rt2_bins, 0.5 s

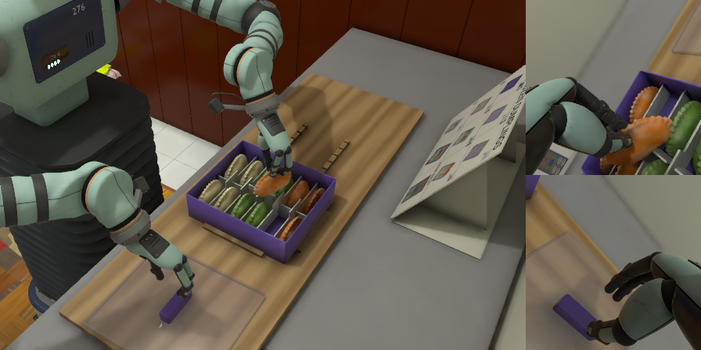R 524 -234 102, 0 0 -100, 100 3 0, 36, tips 13 15 104, 18 64 105, 4 63 105. L 548 52 146, -1 0 -100, -95 33 1, 2, tips 13 -30 105, 18 -43 106, 3 -46 105. Base. Camera 928 -603 842, -38 62 -68, 85 53 1

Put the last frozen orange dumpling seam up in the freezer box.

0 128 128 128 128 128 128 141 128 128 128 128 128 128 128 128 128 148 96 123 128 127 187 255 128 128 128 128 128 128 128 128 128 128 128 128
